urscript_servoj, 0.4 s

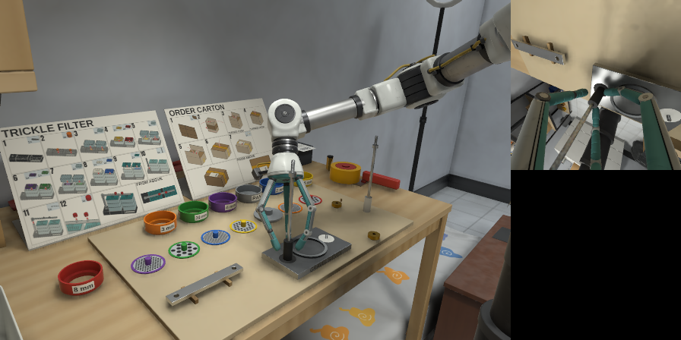R joints 53 45 -77 85 -82 74 -24, 420 -83 880, -31 44 -85, -61 -78 -18, 37, tips 0 -25 199, 22 13 199, -21 12 199. Torso joints 485. Base. Camera 117 557 1301, 49 -80 -33, -85 -53 2
servoj([0.9228, 0.7869, -1.3427, 1.4875, -1.4245, 1.2878, -0.4133])
rq_move(201)
set_thumb([0.000, -0.025, 0.199])
set_index([0.022, 0.013, 0.199])
set_middle([-0.021, 0.012, 0.199])
set_torso([0.485])
set_base([0.000, 0.000, 0.0000])

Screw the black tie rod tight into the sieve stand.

servoj([0.9235, 0.7871, -1.3431, 1.4896, -1.4261, 1.2875, -0.4106])
rq_move(234)
set_thumb([0.000, -0.011, 0.197])
set_index([0.008, 0.004, 0.196])
set_middle([-0.009, 0.005, 0.196])
